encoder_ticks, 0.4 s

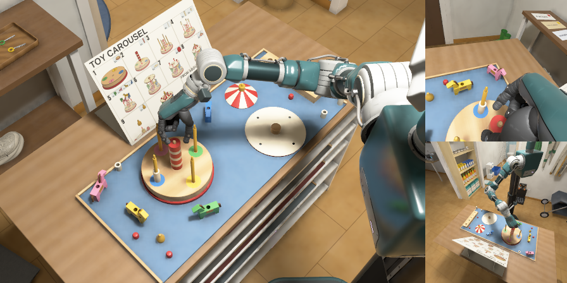R joints -5 46 10 104 65 -67 8, 471 -318 206, -6 38 -92, 100 3 -5, 20, tips 15 23 125, 15 71 125, 7 44 74, -10 40 66, -21 39 59. Torso joints 890. Base. Camera 392 365 1193, -1 -56 -83, -100 2 1
1996,2567,2159,3233,2790,1290,2139,20,15,23,125,15,71,125,7,44,74,-10,40,66,-21,39,59,890,0,0,2048

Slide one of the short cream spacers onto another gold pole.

1738,2534,2394,3343,2843,1300,2100,20,15,23,125,15,70,125,7,44,74,-10,40,66,-21,39,59,890,0,0,2048
